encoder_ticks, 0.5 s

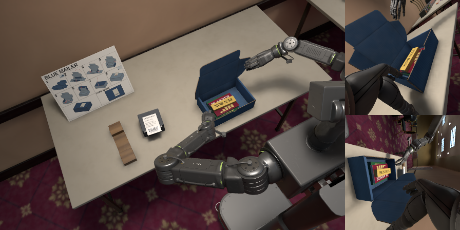R joints 63 55 -72 82 125 -47 -116, 602 -216 982, 62 24 -75, -27 96 8, 81, tips 12 -11 103, 18 90 104, 3 90 105, -10 91 102, -23 88 86. L joints 62 52 -102 113 11 -35 67, 469 113 845, 15 -10 -98, -80 57 -18, 81, tips 13 11 103, 17 -87 105, 3 -92 104, -11 -90 102, -23 -88 86. Torso joints 773. Base. Camera -85 491 2112, 48 -15 -87, -45 -89 -9
2769,2672,1234,2976,3465,1511,729,81,12,-11,103,18,90,104,3,90,105,-10,91,102,-23,88,86,2758,2636,883,3332,2173,1652,2809,81,13,11,103,17,-87,105,3,-92,104,-11,-90,102,-23,-88,86,773,0,0,2048

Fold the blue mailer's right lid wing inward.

2828,2528,1259,2716,3485,1310,428,81,12,-11,103,18,90,104,3,89,105,-10,91,102,-23,88,86,2754,2626,879,3314,2178,1658,2806,81,12,10,103,18,-90,104,3,-88,106,-11,-90,103,-23,-89,85,772,0,0,2048
